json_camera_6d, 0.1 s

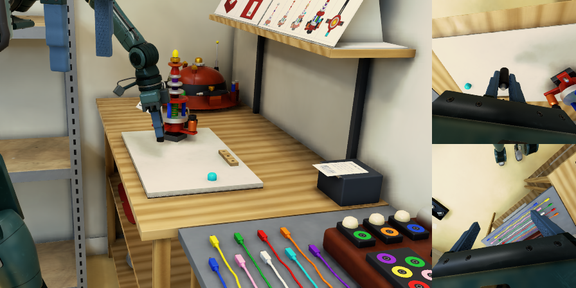R -163 -112 611, -4 95 32, 20 -31 93, 110. L -154 -35 1360, 17 94 31, 2 -32 95, 20. Base. Camera 1273, 4 -95 -32
{"right": {"position": [-0.163, -0.112, 0.611], "rotation": [-0.979, -0.104, 0.175, 0.199, -0.307, 0.930], "gripper": 0.110}, "left": {"position": [-0.154, -0.035, 1.360], "rotation": [-0.986, 0.151, 0.069, 0.017, -0.319, 0.947], "gripper": 0.020}, "base": [0.000, 0.000, 0.000]}

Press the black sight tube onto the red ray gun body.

{"right": {"position": [-0.163, -0.112, 0.611], "rotation": [-0.979, -0.104, 0.175, 0.199, -0.307, 0.931], "gripper": 0.110}, "left": {"position": [-0.156, -0.058, 1.396], "rotation": [-0.977, 0.201, -0.076, -0.140, -0.323, 0.936], "gripper": 0.010}, "base": [0.000, 0.000, 0.000]}
